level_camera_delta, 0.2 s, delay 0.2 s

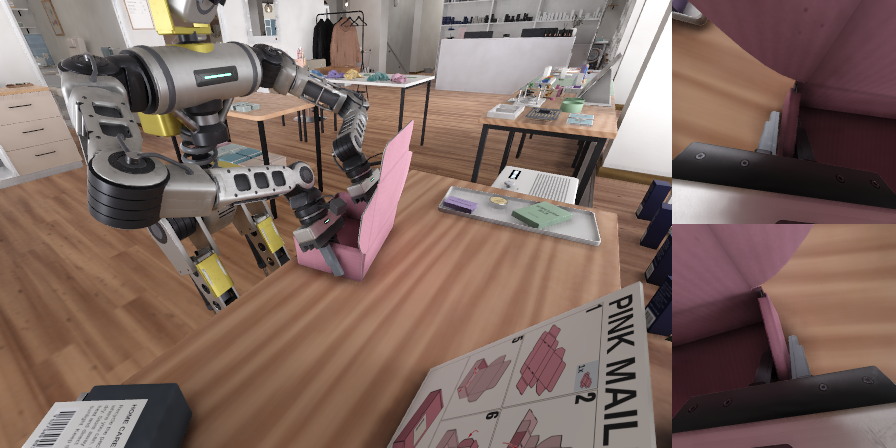R -2 427 517, 41 87 -27, -48 -4 -88, 15. L 114 426 726, 45 87 -22, -49 3 -87, 15. Base. Camera 1231, -1 52 85, 100 3 0

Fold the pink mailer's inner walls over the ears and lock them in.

R499518495498501500499 L502519503501500498499 B500500500
